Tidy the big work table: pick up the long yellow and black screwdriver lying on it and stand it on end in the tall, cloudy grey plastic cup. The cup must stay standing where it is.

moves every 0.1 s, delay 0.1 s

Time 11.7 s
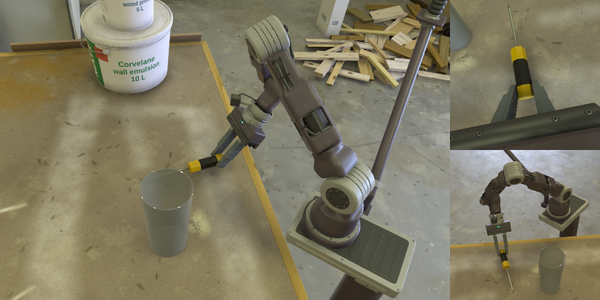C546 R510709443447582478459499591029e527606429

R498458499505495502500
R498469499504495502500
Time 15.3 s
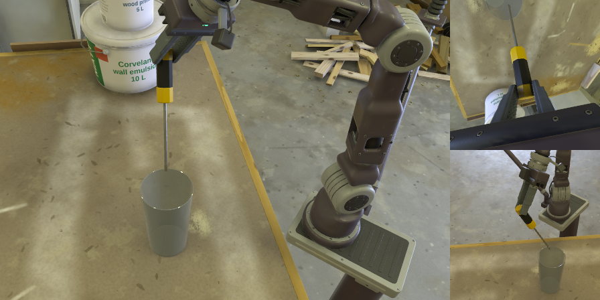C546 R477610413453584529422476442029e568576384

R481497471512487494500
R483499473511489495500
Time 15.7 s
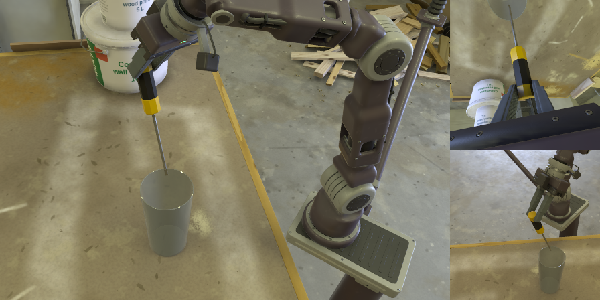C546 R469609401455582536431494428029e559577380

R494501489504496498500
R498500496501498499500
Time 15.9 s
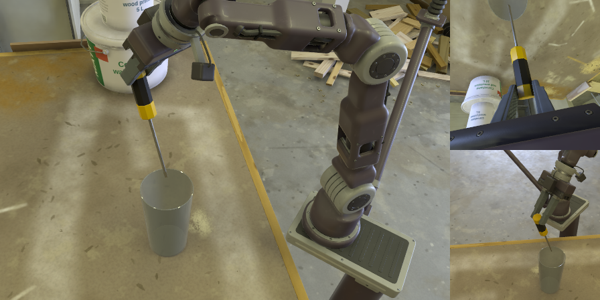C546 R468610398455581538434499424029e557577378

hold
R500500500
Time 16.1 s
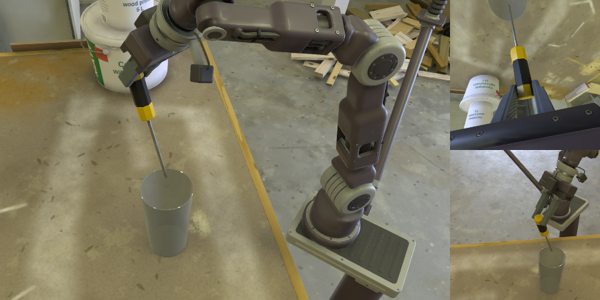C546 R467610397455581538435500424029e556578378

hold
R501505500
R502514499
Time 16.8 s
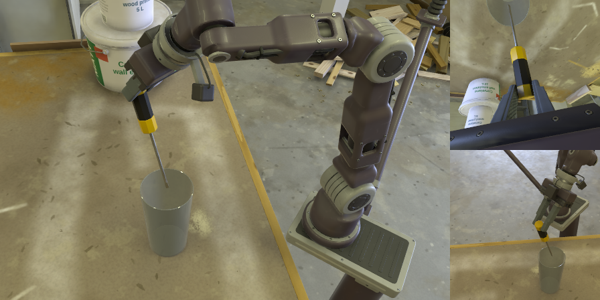C546 R468619397455581538435500424029e560577379

R507547495
R506548495
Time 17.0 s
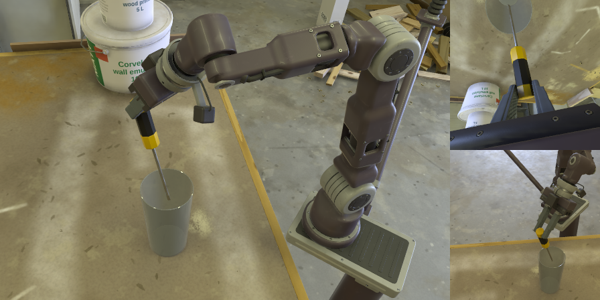C546 R469629396455581538435500424029e561576379

R506548494
R507548494
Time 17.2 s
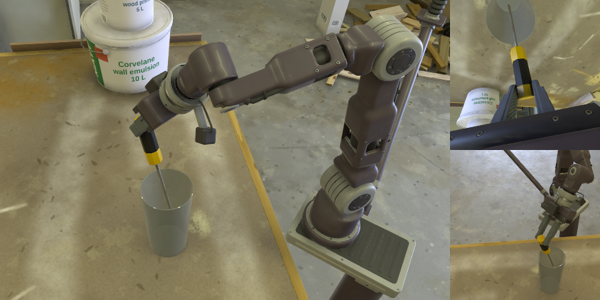C546 R470639395455581538435500424029e562576379

R507545495
R506541496
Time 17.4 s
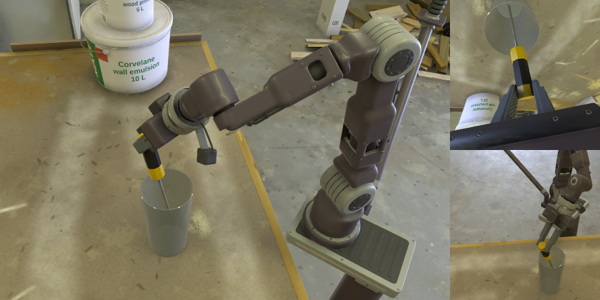C546 R472649393456581538435500424029e561577379

R505533496
R504527497e490502500
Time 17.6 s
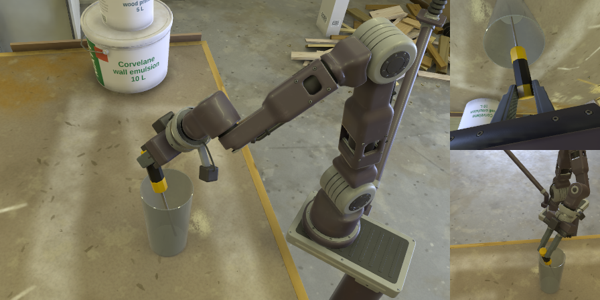C546 R473658393456581538435500424029e559577378

R503519498
R501513499
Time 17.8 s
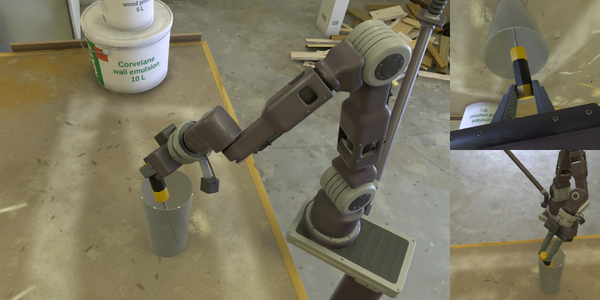C546 R474664392456581538435500424029e557577377

R501507499
hold
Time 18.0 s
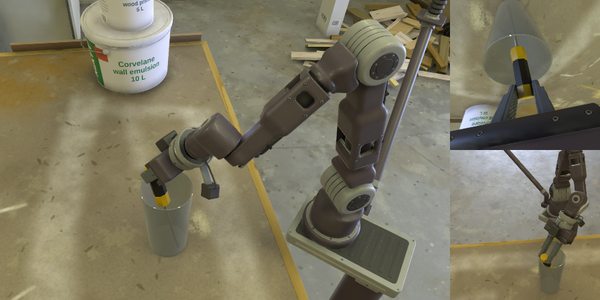C546 R474667392456581538435500424029e555578377

hold
hold
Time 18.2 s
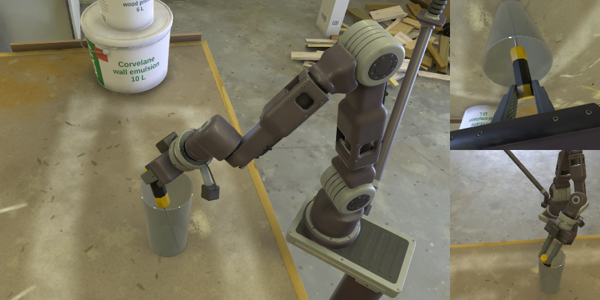C546 R474667392456581537435500424029e555578377

R500501500500500500519
hold
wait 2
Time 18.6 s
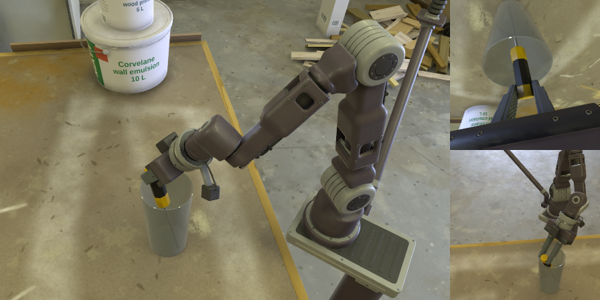C546 R474667391456581537435500424029e555578377

hold
hold
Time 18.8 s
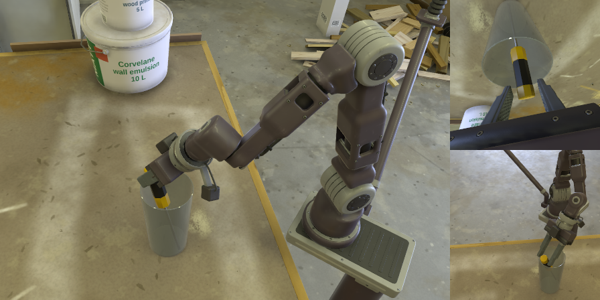C546 R474667391456581537435500424048e555578377

R502495498
R506486495
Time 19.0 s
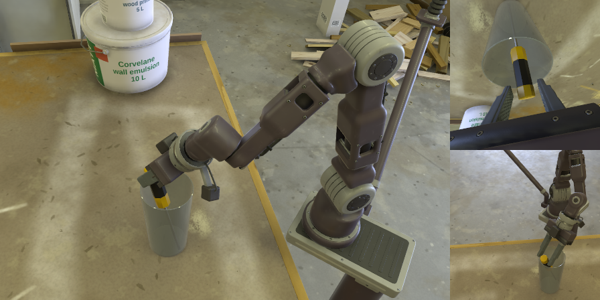C546 R474667391456581537435500424048e555578377

R511478491500500500540
R517471486500500500540
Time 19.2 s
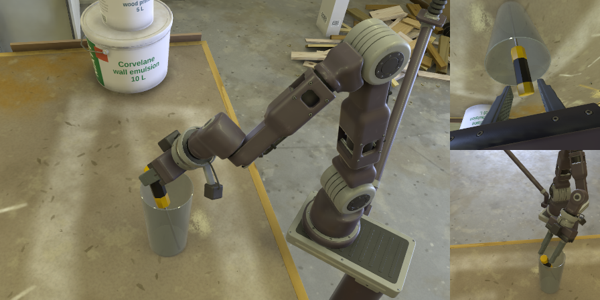C546 R476664390456581537435500424048e557577378

R522468481500500499540
R526469479500501499540
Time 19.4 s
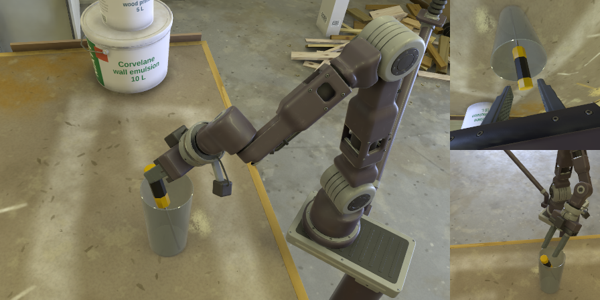C546 R479657387455581537435499424049e562576379

R525473479500501500540
R522479481500500500529
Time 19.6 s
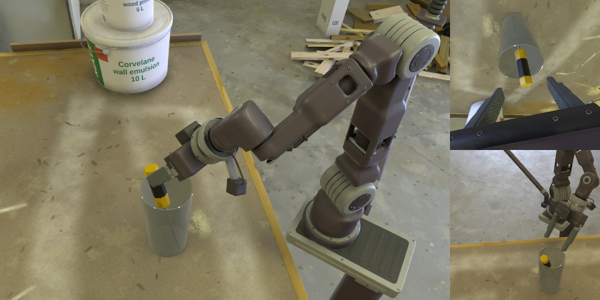C546 R485651382456581537435499424088e568576381

R516486486
R509494494
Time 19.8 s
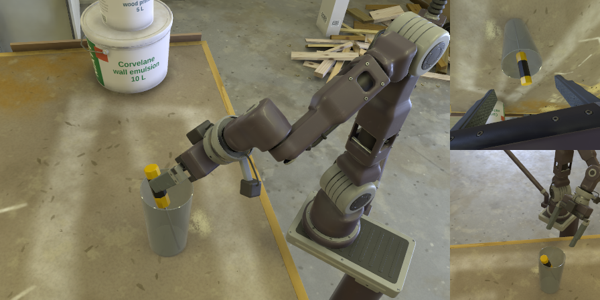C546 R489647379455581537435499424110e572575382

R502498499
hold
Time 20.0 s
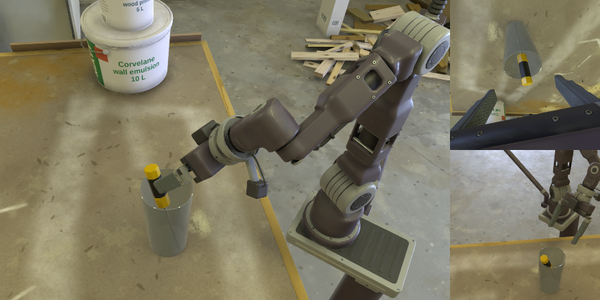C546 R490646378456581537435499424110e573575383

hold
hold
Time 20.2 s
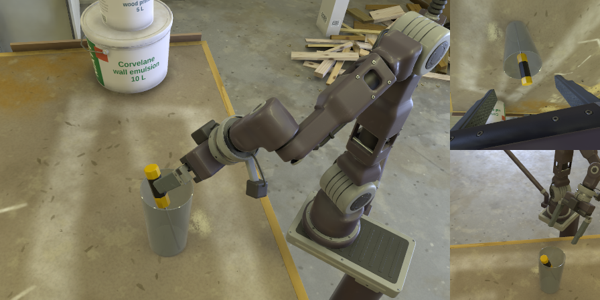C546 R490646378456582537435500424110e573575382

hold
hold
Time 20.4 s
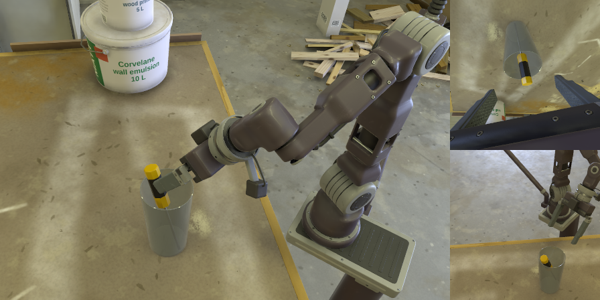C546 R490646378456582537435500424110e573575382

hold
hold
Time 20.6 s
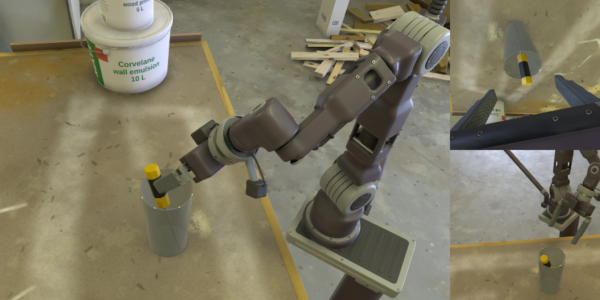C546 R490646378456582537435500424110e573575382

hold
hold
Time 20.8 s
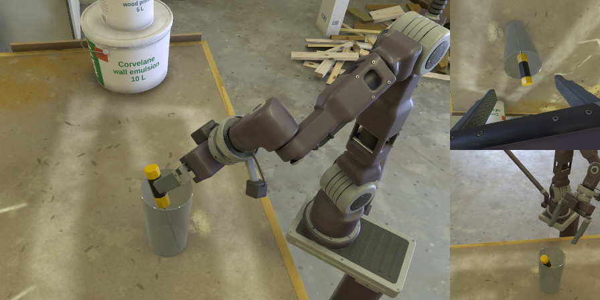C546 R490646378456582537435500424110e573575382

done
